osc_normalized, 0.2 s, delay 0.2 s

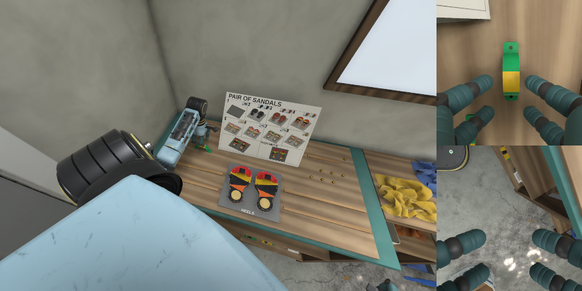R 342 -313 961, 18 0 -98, 98 -1 18, 38, tips 19 -27 111, 19 27 111, -19 27 111, -19 -26 111. L 396 472 938, 1 0 -100, -90 -43 -1, 30, tips 18 23 131, 19 -24 131, -19 -24 131, -19 23 131. Base. Head 46 53. Camera 104 53 1564, 42 43 -80, 71 -70 0

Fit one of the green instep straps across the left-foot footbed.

[0.000, 0.000, 0.000, 0.000, 0.000, 0.000, 0.33, 0.000, 0.000, 0.000, 0.000, 0.000, 0.000, 0.000, 0.000, 0.000, 0.000, 0.000, 0.000, -0.008, -0.005, -0.072, -0.009, 0.011, 0.028, 0.45, 0.000, 0.000, 0.000, 0.000, 0.000, 0.000, 0.000, 0.000, 0.000, 0.000, 0.000, 0.000, 0.000, 0.000, 0.000, 0.000, 0.000]
